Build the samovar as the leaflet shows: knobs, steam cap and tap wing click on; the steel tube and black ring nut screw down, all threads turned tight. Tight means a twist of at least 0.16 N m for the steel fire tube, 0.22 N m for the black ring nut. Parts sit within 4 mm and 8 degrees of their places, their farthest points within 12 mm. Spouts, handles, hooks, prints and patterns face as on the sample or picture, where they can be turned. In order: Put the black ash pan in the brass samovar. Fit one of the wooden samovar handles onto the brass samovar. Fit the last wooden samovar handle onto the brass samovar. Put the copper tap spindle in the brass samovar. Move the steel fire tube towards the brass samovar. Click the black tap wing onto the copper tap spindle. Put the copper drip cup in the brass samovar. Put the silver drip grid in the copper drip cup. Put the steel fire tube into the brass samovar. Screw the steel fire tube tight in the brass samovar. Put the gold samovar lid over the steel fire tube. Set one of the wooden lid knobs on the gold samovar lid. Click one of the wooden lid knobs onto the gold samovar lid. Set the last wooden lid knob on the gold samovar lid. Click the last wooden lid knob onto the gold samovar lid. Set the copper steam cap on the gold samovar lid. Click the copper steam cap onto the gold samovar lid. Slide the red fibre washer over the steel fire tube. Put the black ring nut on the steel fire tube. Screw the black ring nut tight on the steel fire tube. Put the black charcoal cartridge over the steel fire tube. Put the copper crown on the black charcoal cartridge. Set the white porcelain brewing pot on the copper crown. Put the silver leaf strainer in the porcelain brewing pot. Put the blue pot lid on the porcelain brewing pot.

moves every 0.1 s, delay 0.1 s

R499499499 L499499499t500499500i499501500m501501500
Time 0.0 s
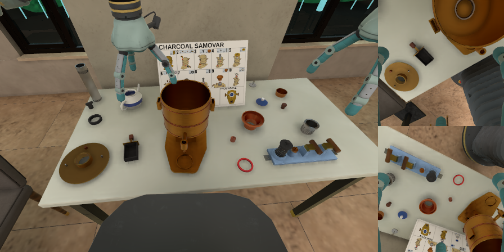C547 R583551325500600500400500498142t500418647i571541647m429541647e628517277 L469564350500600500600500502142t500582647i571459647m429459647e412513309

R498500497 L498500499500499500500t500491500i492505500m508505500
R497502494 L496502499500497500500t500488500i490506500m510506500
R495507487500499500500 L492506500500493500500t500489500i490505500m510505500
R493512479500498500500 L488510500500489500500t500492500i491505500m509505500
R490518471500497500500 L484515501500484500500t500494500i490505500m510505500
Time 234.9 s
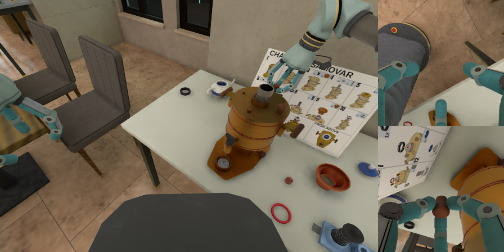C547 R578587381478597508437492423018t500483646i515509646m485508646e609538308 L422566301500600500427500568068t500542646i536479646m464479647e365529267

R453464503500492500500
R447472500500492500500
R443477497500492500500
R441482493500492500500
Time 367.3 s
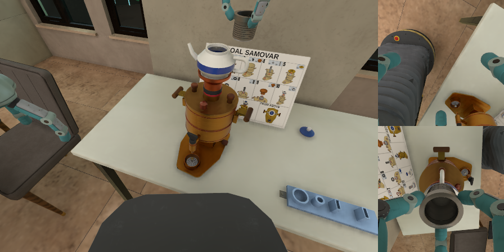C547 R529527356501600500417501445051t500467646i529517646m470517646e573496305 L421566301500600500440500580118t500567647i558466647m442467647e365528266

R470510513
R483511507
R493509503
R499505499
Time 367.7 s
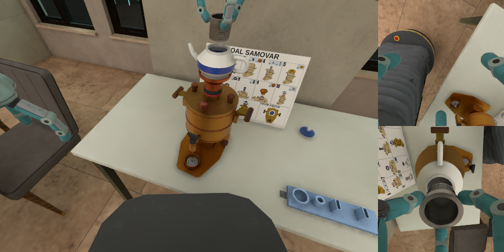C547 R519530360500600500416500445051t500467646i529517646m470517646e559498309 L421566301501600500440500580118t500567647i558466647m442467647e365528266

hold
hold
hold
hold
R502499499
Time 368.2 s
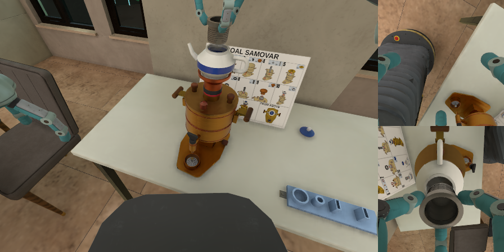C547 R518531361500600500416500445051t500467646i529517646m470517646e559499310 L421566301501600500440500580118t500567647i558466647m442467647e365528266

R503500498
R504500498
hold
hold
hold
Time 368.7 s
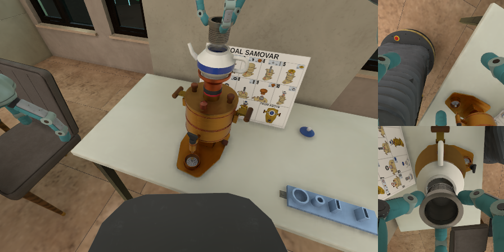C547 R519532361500600500416500445051t500467646i529517646m470517646e560499310 L421566301501600500440500580118t500567647i558466647m442467647e365528266

R501500498
R501502498
R501504499
R502507499500500499500
R502509499i483490494
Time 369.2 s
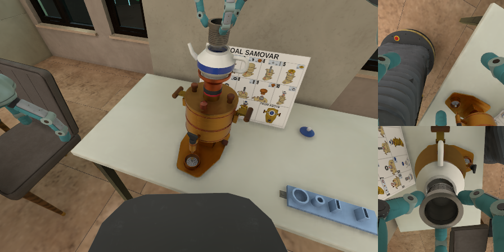C547 R518533361500600500417500445051t500467646i529517646m470517646e561499310 L421566301501600500440500580118t500567647i558466647m442467647e365528266

R502511499
R501514499
R501517499
R501519498
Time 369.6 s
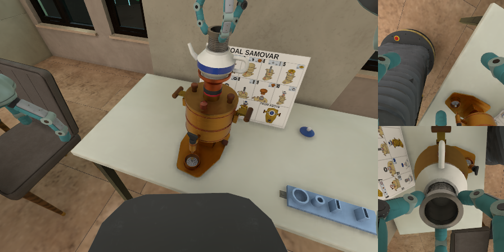C547 R519537361501600500416501445051t500467646i529517646m470517646e563502311 L421566301501600500440500580118t500567647i558466647m442467647e365528266

R501518498
R502512498
R501507499
hold
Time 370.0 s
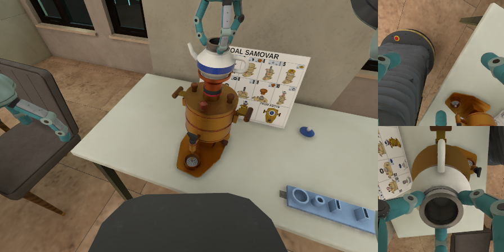C547 R519544361501600500417501445051t500467646i529517646m470517646e566506313 L421566301501600500440500580118t500567647i558466647m442467647e365528266

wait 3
Rt500507498i491495498m508495498
Rt500499500i499500500m501500500
Rt500498500i501501500m499501500
Rt500497500i502501500m498501500
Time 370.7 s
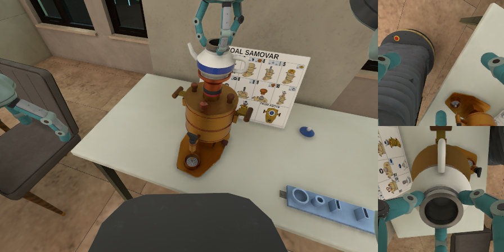C547 R519544361501600500417501445054t500465646i530518647m469518646e566506314 L421566301501600500440500580118t500567647i558466647m442467647e365528266

Rt500497500i503502500m497502500
Rt500493500i506503500m494503500
Rm495503500
hold
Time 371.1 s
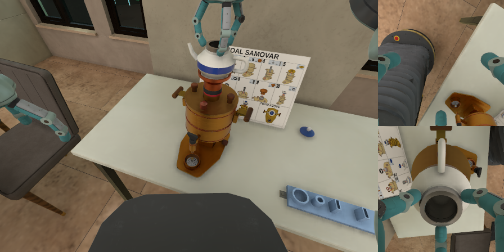C547 R519544361501600500417501445064t500460646i534520647m465520646e566506314 L421566301501600500440500580118t500567647i558466647m442467647e365528266

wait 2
R502497498
R502494498
R502489498
R502484499
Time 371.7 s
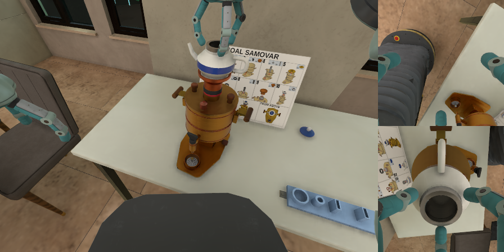C547 R519543361501600500416501445069t500458646i537521646m463521646e566506313 L421566301501600500440500580118t500567647i558466647m442467647e365528266

R505480500
R509478502
R515481503
R521486505
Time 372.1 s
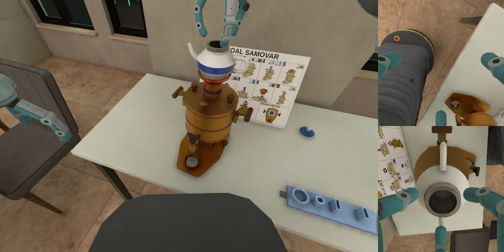C547 R520537361501600500416501445069t500458646i537521646m463521646e564502311 L421566301501600500440500580118t500567647i558466647m442467647e365528266

R527493506t500508500i493496500m507496500
R532499507t500512500i490494500m510494500
R537505506t500512500i490494500m510494500
R542510506t500512500i490494500m510494500
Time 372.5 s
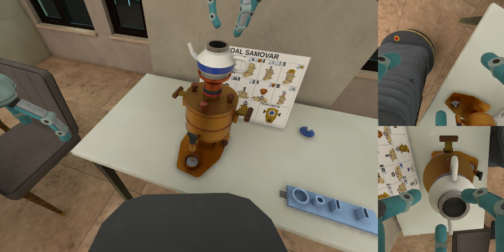C547 R528534364501600500417500445057t500464646i532518647m468518647e566500310 L421566301501600500440500580118t500567647i558466647m442467647e365528266

R547516505t500502500i497499500m503499500
R551521505t500506498i492495497m508495497
R554525504t500501500i499499500m502499500e540521500
R556529502t500505499i494496498m506497498
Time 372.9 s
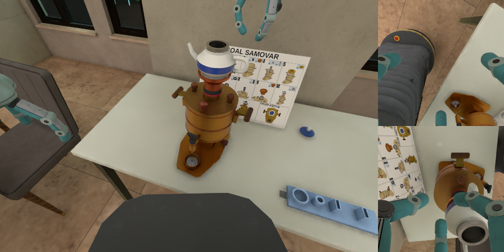C547 R542538366501600500417501445040t500473646i524514647m475514646e579503309 L421566301501600500440500580118t500567647i558466647m442467647e365528266

R556532501t500500501i500500501m500500501
R555534501500501499500t500502499i497498499m503498499
R553536500t500507498i491495497m508495497
R552538499500500500500t500501500i499500500m501500500
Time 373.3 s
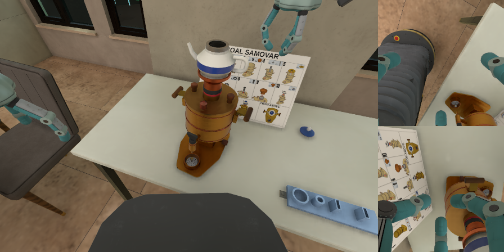C547 R564551368501600500416501445031t500476646i520511645m480512645e594512307 L421566301501600500440500580118t500567647i558466647m442467647e364528266

R551539499500498500500t500504499i495497498m505497498
R550540499500497500500t500496502i505503503m495503503
R549541499500497500500
R548542499500497500500
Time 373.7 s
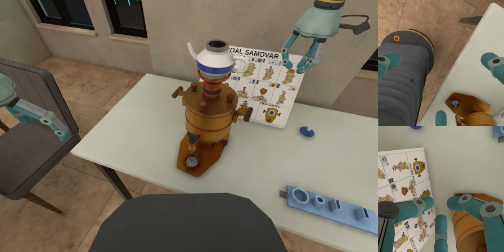C547 R583565368501600500417501444022t500480645i516509644m484509644e607521304 L421566301501600500440500580118t500567647i558466647m442467647e364528266

R547543499500497500500
R546544499i501501500
R545545499
R543545500501499500500
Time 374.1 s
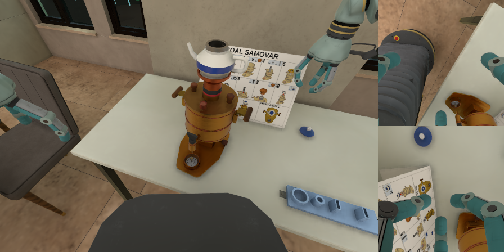C547 R600582368501600499419500441031t500476647i520512647m479512647e616531300 L421566301500600500440500580118t500567647i558466647m442467647e364528266

R542546500
R541548501
R538549501
R534551502
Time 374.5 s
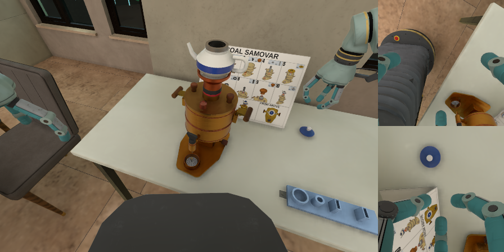C547 R616599369500600500420500440031t500476647i520512647m479512647e620541298 L421566301500600500440500580118t500567647i558466647m442467647e364528266

R528549502
R521545502
R513534501
R507522500
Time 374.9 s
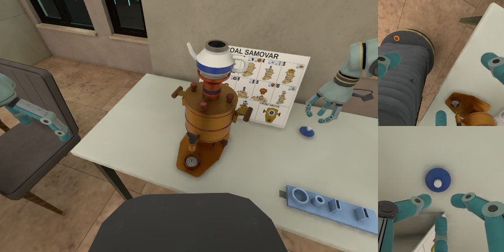C547 R627618370500600500420500440031t500476647i521512647m479512647e619551300 L421566301500600500440500580118t500567647i558466647m442467647e364528266

R502511499
hold
hold
hold
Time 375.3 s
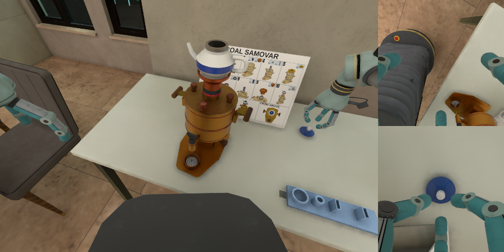C547 R629624370500600500420500440031t500476647i521512647m479512647e619555301 L421566301500600500440500580118t500567647i558466647m442467647e364528266

hold
hold
R499498499
R498497499
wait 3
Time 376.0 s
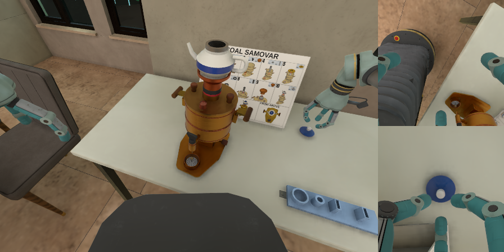C547 R628624370501600500420501440031t500476647i521512647m479512647e619555301 L421566301500600500440500580118t500567647i558466647m442467647e364528266

R499503499500500501500
R499508499
R499516499
R500521499
R500522499
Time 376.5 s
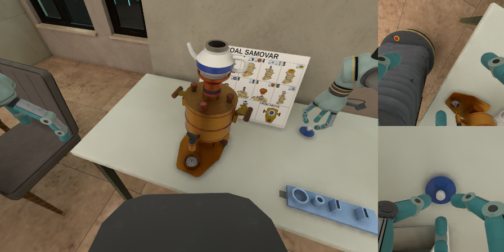C547 R628627371500600500420500440031t500476647i521512647m479512647e618556301 L421566301500600500440500580118t500567647i558466647m442467647e364528266

R500519499t500504500i496498500m504498500
R499513499t500505500i496497500m504497500
R499509498t500505500i496497500m505497500
Rt500505500i496497500m505497500
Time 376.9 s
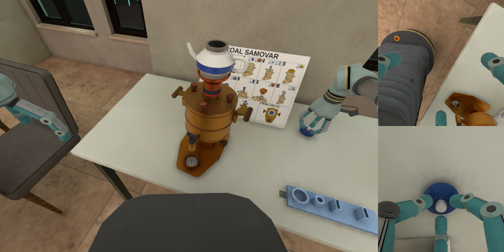C547 R628635371500600500420500440026t500479647i518511647m482511647e617561302 L421566301500600500440500580118t500567647i558466647m442467647e364528266

Rt500505500i495497500m505497500
Rt500505500m505497500
Rt500500499i494497500m505497500
Rt500500499i494497499m506497499
